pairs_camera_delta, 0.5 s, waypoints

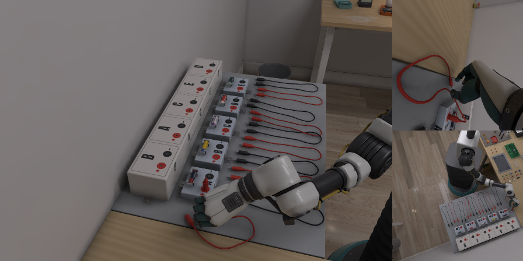R 18 205 888, -50 25 83, -69 46 -56, 13, tips 15 27 124, 15 66 125, 7 44 74, -10 40 66, -21 39 59. Base. Camera 1576, -2 -78 -63

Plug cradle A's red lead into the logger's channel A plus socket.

position x=-2 y=-16 z=+19 rotation rx=-0.1 ry=+1.6 rz=+0.9 grip=-1 thumb thumb_x=+0 thumb_y=+1 thumb_z=+1 index index_x=+0 index_y=+1 index_z=+0 middle middle_x=-1 middle_y=+0 middle_z=+1 ring ring_x=+0 ring_y=-1 ring_z=+0 little little_x=-1 little_y=+0 little_z=+0 | base forward=+0 left=-2 turn_left=+2.1
